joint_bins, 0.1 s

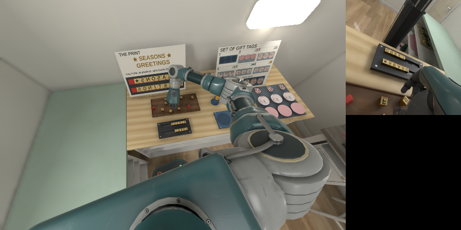R joints 51 36 -68 69 93 -96 -122, 465 -172 864, 0 0 -100, -87 50 0, 18, tips 15 24 124, 15 70 125, 6 43 70, -10 41 63, -22 40 56. Torso joints 821. Base. Head -20 64. Camera 112 -25 1521, 41 -15 -90, -34 -94 0

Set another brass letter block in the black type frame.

134 124 126 108 133 131 123 47 128 128 128 128 128 128 128 128 128 128 128 128 128 128 128 128 128 128 128 128 128
